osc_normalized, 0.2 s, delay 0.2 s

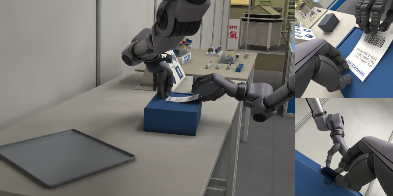R 542 -72 926, 56 66 -50, 32 38 87, 16, tips 15 30 124, 22 61 125, 5 61 125, -12 61 121, -31 63 109. L 618 18 913, 0 -1 -100, -50 87 -1, 12, tips 16 -35 123, 22 -62 124, 5 -64 124, -13 -67 122, -32 -68 109. Base. Camera -548 759 1242, 84 -49 -24, -49 -87 3

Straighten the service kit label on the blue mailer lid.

[0.012, 0.012, -0.001, 0.000, 0.000, 0.000, 0.87, 0.000, 0.015, 0.000, 0.001, -0.013, 0.000, 0.000, -0.016, 0.000, 0.001, -0.013, 0.003, 0.003, -0.009, 0.000, 0.000, 0.000, 0.000, 0.000, 0.000, 0.000, 0.53, 0.000, 0.000, 0.000, 0.000, 0.000, 0.000, 0.000, 0.000, 0.000, 0.000, 0.000, 0.000, 0.000, 0.000, 0.000, 0.000, 0.000, 0.000]
